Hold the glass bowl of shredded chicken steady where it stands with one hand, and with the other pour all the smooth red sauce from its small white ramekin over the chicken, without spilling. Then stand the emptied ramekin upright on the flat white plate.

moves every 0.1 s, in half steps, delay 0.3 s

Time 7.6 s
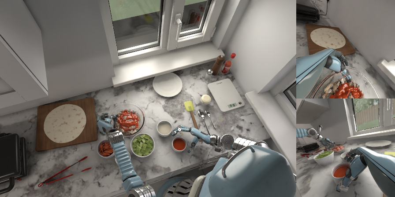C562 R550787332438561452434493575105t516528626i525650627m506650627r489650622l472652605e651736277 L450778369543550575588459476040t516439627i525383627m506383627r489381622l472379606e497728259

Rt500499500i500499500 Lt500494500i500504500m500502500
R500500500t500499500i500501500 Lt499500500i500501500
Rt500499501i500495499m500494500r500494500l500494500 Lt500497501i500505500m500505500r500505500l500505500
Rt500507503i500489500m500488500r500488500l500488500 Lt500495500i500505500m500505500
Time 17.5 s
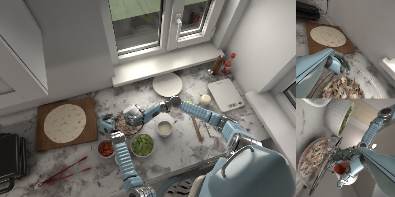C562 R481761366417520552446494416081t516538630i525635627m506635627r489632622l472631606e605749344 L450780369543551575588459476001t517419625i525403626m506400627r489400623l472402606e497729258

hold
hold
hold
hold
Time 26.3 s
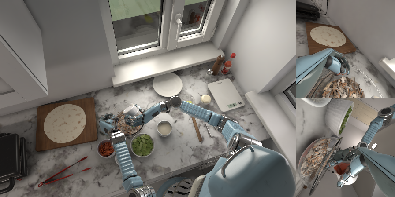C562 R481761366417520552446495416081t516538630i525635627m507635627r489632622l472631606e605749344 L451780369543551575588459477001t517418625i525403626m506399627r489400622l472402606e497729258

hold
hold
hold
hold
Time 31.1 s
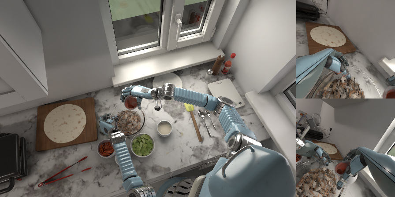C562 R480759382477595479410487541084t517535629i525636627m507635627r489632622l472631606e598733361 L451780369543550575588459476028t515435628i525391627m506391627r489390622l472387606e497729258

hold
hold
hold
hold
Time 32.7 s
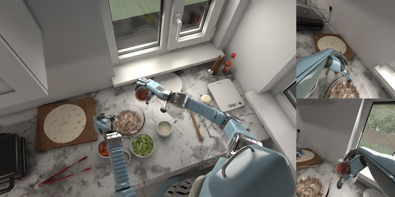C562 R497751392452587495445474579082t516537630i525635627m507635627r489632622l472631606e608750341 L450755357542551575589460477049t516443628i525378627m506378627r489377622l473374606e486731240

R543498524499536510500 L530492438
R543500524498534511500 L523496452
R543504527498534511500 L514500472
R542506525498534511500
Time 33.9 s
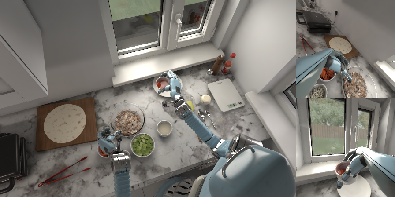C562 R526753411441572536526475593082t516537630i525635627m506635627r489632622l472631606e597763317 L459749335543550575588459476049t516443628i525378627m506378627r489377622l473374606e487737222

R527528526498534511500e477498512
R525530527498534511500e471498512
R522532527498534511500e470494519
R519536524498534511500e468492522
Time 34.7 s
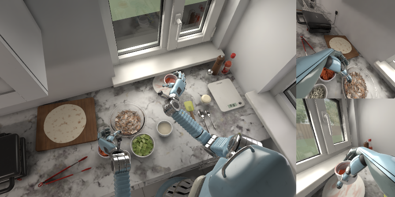C562 R539766424455563563573486566082t516537630i525635627m506635627r489632622l472631606e584761322 L459749335543551575588459477049t516443628i525378627m506378627r489377622l473374606e487737222

R495546515499512504500
R494536510
R498520506
R499504502
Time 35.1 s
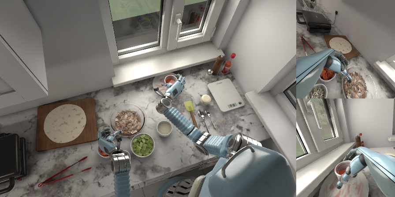C562 R539776429464561570586492551082t516537630i525635627m506635627r489632622l472631606e575759325 L459749335543550575588459477049t516443628i525378627m506378627r489377622l473374606e487737222

hold
hold
hold
hold
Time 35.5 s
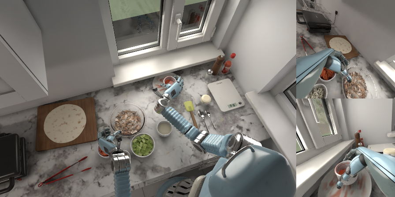C562 R538780431464561570586493551082t516537630i525635627m506635627r489632622l472631606e574759326 L459749335543550575588459476049t516443628i525378627m506378627r489377622l473374606e487737222

hold
hold
hold
hold
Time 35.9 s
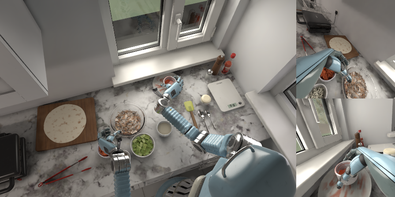C562 R538780431464561570586493551082t516537630i525635627m506635627r489632622l472631606e574759325 L459749335543550575588459476049t516443628i525378627m506378627r489377622l473374606e487737222

hold
hold
hold
hold
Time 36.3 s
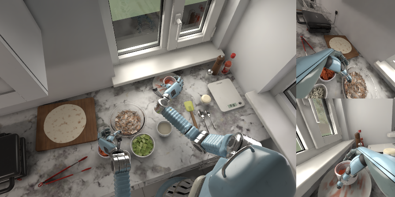C562 R538780431464561570586493551082t516537630i525635627m506635627r489632622l472631606e574759325 L459749335543550575588459476049t516443628i525378627m506378627r489377622l473374606e487737222

hold
hold
hold
R492508506
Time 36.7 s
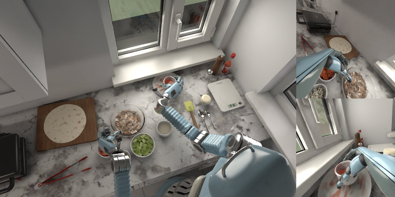C562 R538780431464561570586493551082t516537630i525635627m506635627r489632622l472631606e574759325 L459749335543550575588459476049t516443628i525378627m506378627r489377622l473374606e487737222

R485518511
R487522512
R489522509
R495518503
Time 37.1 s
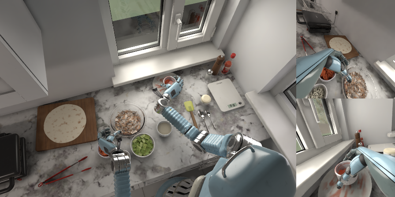C562 R537782432464561570586493551082t516537630i525635627m506635627r489632622l472631606e572758327 L459749335543550575588459476049t516443628i525378627m506378627r489377622l473374606e487737222

R498512499
R498506499
hold
hold
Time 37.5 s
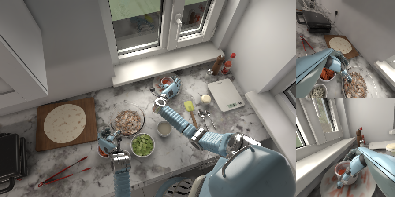C562 R535787433464561570586493551082t516537630i525635627m506635627r489632622l472631606e570757328 L459749335543550575588459476049t516443628i525378627m506378627r489377622l473374606e487737222

hold
hold
R501500498
hold
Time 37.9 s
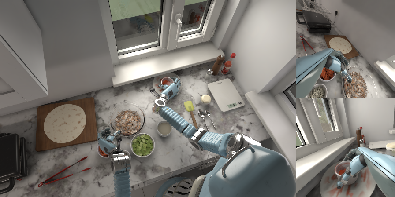C562 R535787433464561570586492551082t516537630i525635627m506635627r489632622l472631606e570756328 L459749335543550575588459476049t516443628i525378627m506378627r489377622l473374606e487737222

hold
Rt501508501i499489501m500494500
Rt500503500i499495500m500497500r500499500
Rt500499500i500501500m500501500r500501500
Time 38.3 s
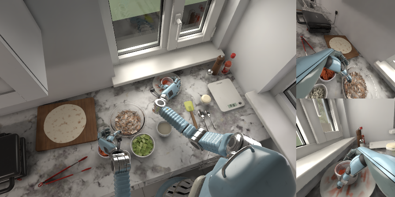C562 R535787433464561570586492551082t516537630i525635627m507635627r489632622l472631606e570757328 L459749335543550575588459476049t516443628i525378627m506378627r489377622l473374606e487737222

R500500500t500499499i500503500m500503500r500503500l500503500
Rt500497498i500504500m500505500r500505500l500505500
Rt500492498i500511500m500512500r500509499l500513500
Rt500489497i500512500m500512500r500514500l500516500
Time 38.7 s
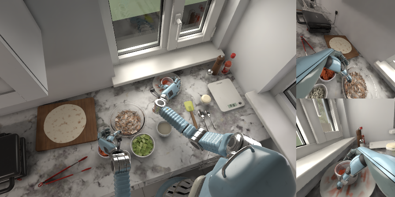C562 R535787433464561570586492551084t516535629i525636627m507635627r489632622l472631606e570757328 L459749335543550575588459476049t516443628i525378627m506378627r489377622l473374606e487737222

Rt500489498i500508500m500507500r500510500
Rt500499499i500501500m500501500r500506501l500506500
Rt500499500i500504500m500504500r500507501l500506497
R500496500l500504498
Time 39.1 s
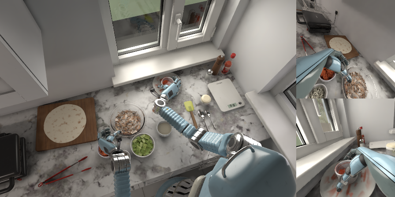C562 R535787433464561570586493551106t516526626i525649627m507649627r489645622l472648606e570756328 L459749335543550575588459476049t516443628i525378627m506378627r489377622l473374606e487737222

R500494500
R501492498t500499499
R504484495
R509474489
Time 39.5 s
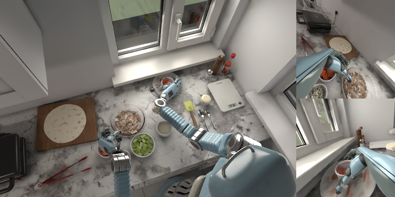C562 R535787433464561570586493551108t516525627i525653627m507652627r489653623l472655604e570756328 L459749335543550575588459476049t516443628i525378627m506378627r489377622l473374606e487737222

R522464484
R534454482
R547446482e543514487
R561442484
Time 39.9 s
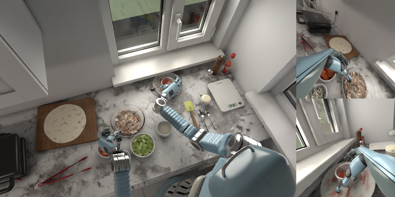C562 R536782432463561570586493551108t516525626i525653627m507653627r489654623l472654604e573758326 L459749335543550575588459476049t516443628i525378627m506378627r489377622l473374606e487737222

R570442487
R573448489
R568456492
R558464494
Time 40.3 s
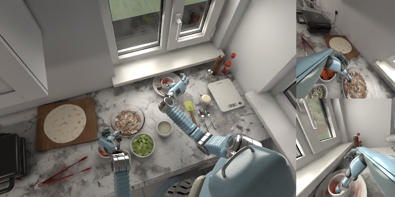C562 R548770428463561570586493551108t516525626i525653627m507653627r489654623l472654604e584761322 L459749335544550575588459476049t516443628i525378627m506378627r489377622l473374606e487737222

R538476496
R515490497
R503498500
hold
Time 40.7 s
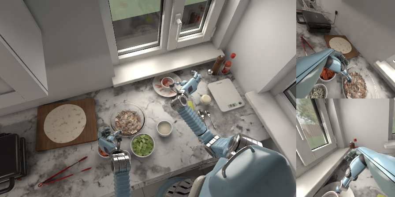C562 R562761426463561570586493551108t516525626i525653627m507653627r489654623l472654604e592762320 L459749335543550575588459476049t516443628i525378627m506378627r489377622l473374606e487737222

hold
hold
hold
hold
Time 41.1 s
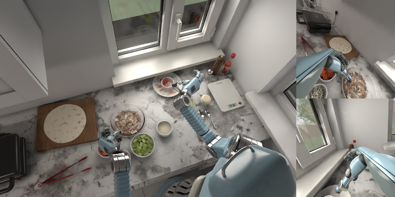C562 R563760426464561570586493551108t516525626i525653627m507653627r489654623l472654604e592762320 L459749335543550575588459476049t516443628i525378627m506378627r489377622l473374606e487737222

hold
hold
hold
hold
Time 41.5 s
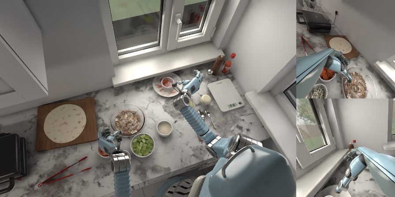C562 R563760426464561570586493551108t516525626i525653627m507653627r489654623l472654604e592762320 L459749335543550575588459476049t516443628i525378627m506378627r489377622l473374606e487737222

hold
hold
hold
hold
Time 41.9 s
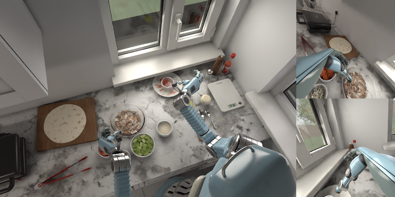C562 R563760426464561570586493551108t516525626i525653627m507653627r489654623l472654604e592762320 L459749335543550575588459476049t516443628i525378627m506378627r489377622l473374606e487737222

hold
hold
hold
hold
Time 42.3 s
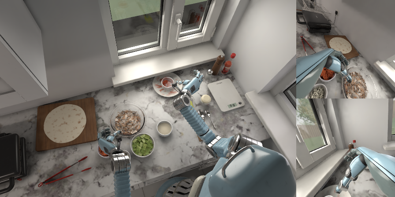C562 R563760426464561570586493551108t516525626i525653627m507653627r489654623l472654604e592762320 L459749335543550575588459476049t516443628i525378627m506378627r489377622l473374606e487737222

hold
hold
hold
hold
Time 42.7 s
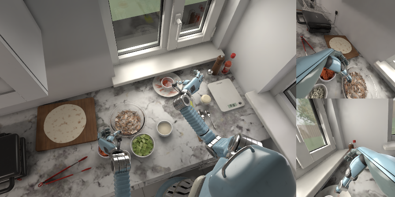C562 R563760426464561570586493551108t516525626i525653627m507653627r489654623l472654604e592762320 L459749335543550575588459476049t516443628i525378627m506378627r489377622l473374606e487737222

done
